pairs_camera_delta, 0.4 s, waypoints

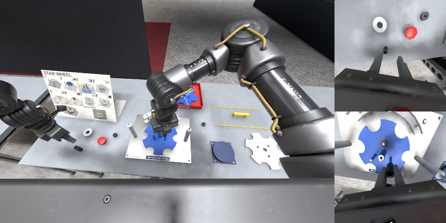R -13 103 552, 0 58 81, 94 -28 21, 19. L -472 129 539, 1 58 81, 88 38 -28, 40. Base. Head 0 54. Camera 640, 0 -58 -81

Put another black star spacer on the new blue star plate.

R: position x=+1 y=+0 z=+0 grip=-19 | L: position x=-25 y=+50 z=+45 rotation rx=-0.1 ry=+0.2 rz=+1.5 | base forward=+0 left=+0 turn_left=+0.0
